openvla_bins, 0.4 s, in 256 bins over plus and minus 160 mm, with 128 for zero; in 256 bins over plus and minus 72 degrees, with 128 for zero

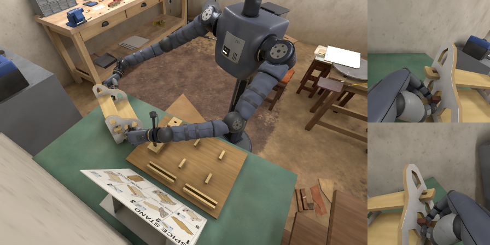R -417 -164 1096, 32 94 -13, -90 25 -35, 0, tips 14 38 124, 16 56 125, 6 45 63, -10 43 57, -21 40 53. L -271 36 930, -51 -23 83, 83 -37 41, 0, tips 14 -37 124, 16 -56 125, 7 -44 67, -10 -40 59, -20 -38 55. Base. Camera 1653, -1 -63 -77

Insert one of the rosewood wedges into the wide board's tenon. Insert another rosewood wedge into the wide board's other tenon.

124 131 129 133 135 123 0 128 128 128 128 128 128 128 128 128 128 128 128 128 128 128 124 131 128 132 134 123 0 128 128 128 128 128 128 128 128 128 128 128 128 128 128 128 128 128 128
